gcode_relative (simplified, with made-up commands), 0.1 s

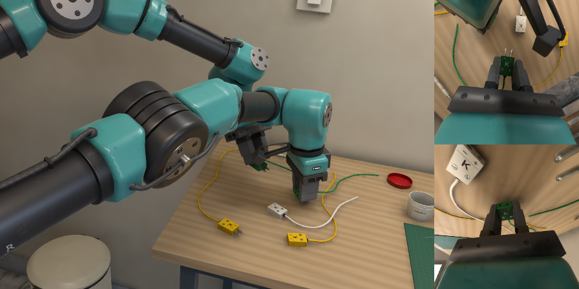R 856 -5 29, 12 -4 -99, 33 94 0, 25. L 795 96 77, 4 -60 -80, -100 -6 0, 24. Camera 247 -541 537, 50 73 -46, 84 -54 6

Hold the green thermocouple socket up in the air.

T1 G91 G1 X-2.4 Y-0.5 Z1.3 A0.0 B0.0 C-4.0 S12.1
T2 G91 G1 X0.0 Y0.0 Z0.0 A0.0 B0.0 C0.0 S12.4
